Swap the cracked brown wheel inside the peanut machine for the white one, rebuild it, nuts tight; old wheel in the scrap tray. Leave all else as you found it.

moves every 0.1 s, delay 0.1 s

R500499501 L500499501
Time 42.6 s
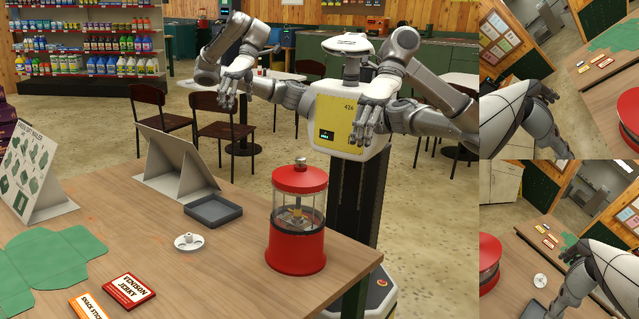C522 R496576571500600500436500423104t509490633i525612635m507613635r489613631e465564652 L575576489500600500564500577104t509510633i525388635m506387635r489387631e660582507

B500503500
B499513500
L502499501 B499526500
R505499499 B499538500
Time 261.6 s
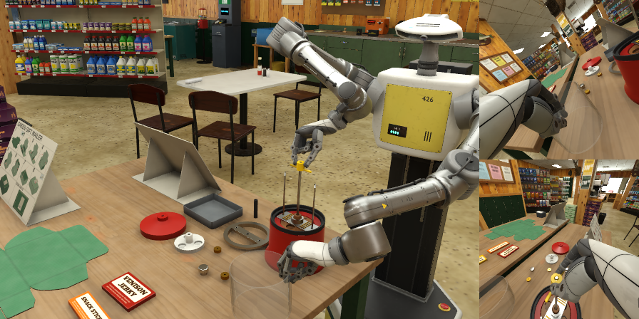C522 R541606528470585457418500557008t516533634i517566635m507548568r489546561e535525595 L528661458466593512588536469000t517457633i527443635m507443635r489453560e638603488

R491479500500499501500t501517495 Lt499463480
R479491498500496501500t501518495 Lt499463480
R465499496500493500500t501518494 Lt499463480
R454500495500491500500t501518494 Lt499463480
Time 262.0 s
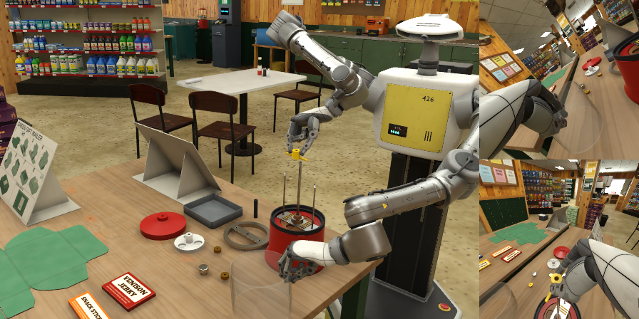C522 R533601527472585456415500553009t516533634i517566635m507548568r489547560e533523602 L528661458466593512588536469000t517457633i527443635m507443635r489453560e637602488

R448500495499490500500t501518494 Lt499463480
R446502495499489500500t501517495 Lt499463480
R450511495499488501500t501517495 Lt499463480
R455522495499488501500t501517495 Lt499463480
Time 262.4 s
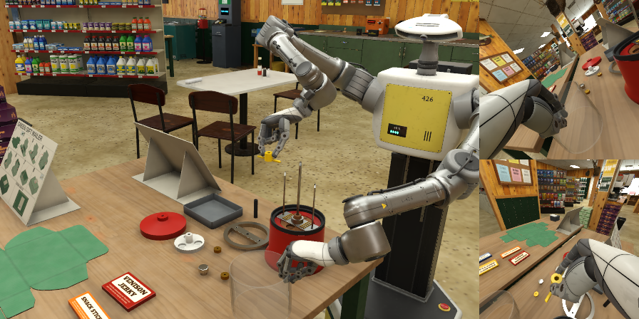C522 R512603524480585452408500539009t516533634i517566635m507548568r489547560e526529615 L527661459466593512588536469000t517457633i527443635m507443635r489453560e638602488

R465535497499488501500t501518495e486523510 Lt499463480
R475545498499488501500t501518495e488525503 Lt499463480
R483550499499488500500t501518494e488527499 Lt499463480
R487552499499489500500t501518494 Lt499463480
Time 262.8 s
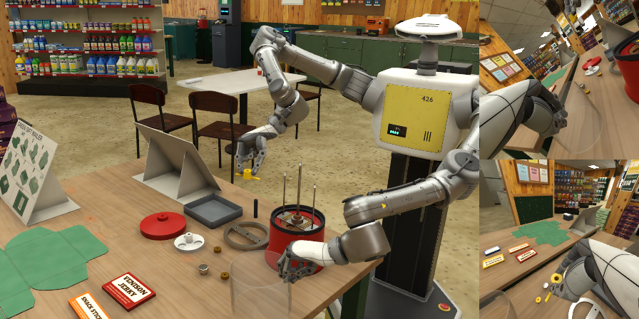C522 R500620522488585449403500524009t516533634i517566635m507548568r489547560e520538618 L527661458466593512588536469000t517457633i527443635m507443635r489453560e638603488

R488552500500489500500t501518494 Lt499463480
R488554500500489500500t501517495 Lt499463480
R488553499499489501500t501517495 Lt499463480
R489553499499490501500t501517495e493533490 Lt499463480
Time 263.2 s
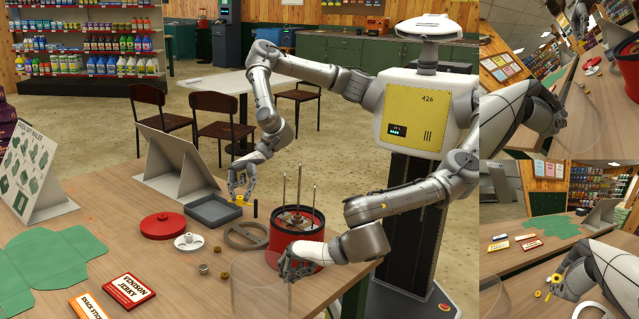C522 R494642522495585448400500509008t516533634i517566635m507548568r489547560e516550617 L527661459466593512588536469000t517457633i527443635m507443635r489453560e637602488

R489553499499490500500t501517494e494534490 Lt499463480
R489553499499489500500t501518494e495535489 Lt499463480
R488553500500489500500t501518495 Lt499463480
R489552500500490500500t501517495 Lt499463480i493523488
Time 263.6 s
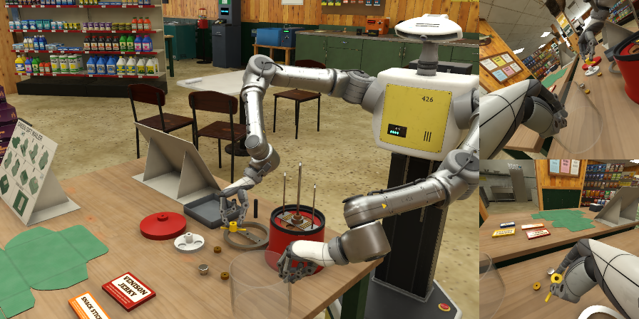C522 R489664521503585448400500493008t516533634i517566635m507548568r489547560e514563614 L527661458466593512588536469000t517457633i527443635m507443635r489453560e638603488

R492548499499492500500t501517495 Lt499463480
R496543500499495500500t501518495 Lt499463480i493523487
R499536500t501518495 Lt499463480i494524487
R502530501t501518495 Lt499463480
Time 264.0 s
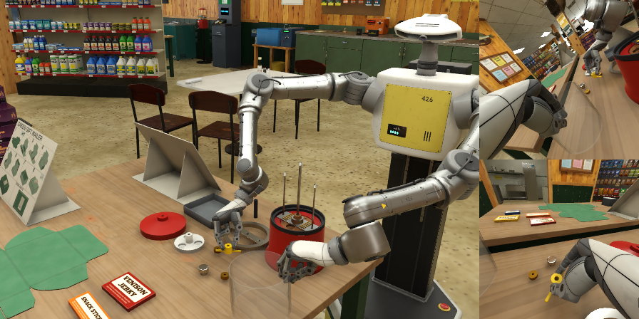C522 R486682521508585448401500485009t516533634i517566635m507548568r489547560e514577611 L527661459466593512588536469000t517457633i526443635m507444635r489453560e638603488

R503521500t501518494 Lt499463480
R503513501t501518494e503513490 Lt499463480
R502505500t501518494e502507493 Lt499463480
Rt501517494e502503494 Lt499463480
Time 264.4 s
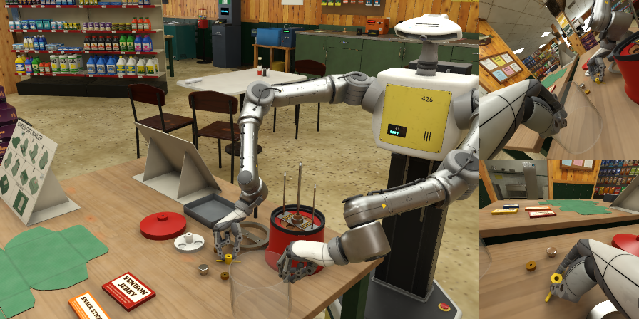C522 R486689521508585448401500486008t516533634i517566635m507548568r489547560e514582609 L527661459466593512588536469000t517457633i525443635m507444635r489453560e638603488

R501499501t501517495 Lt499463480
Rt501517495 Lt499463480
R502500501t501518495 Lt499463480
Rt501518495 Lt499463480
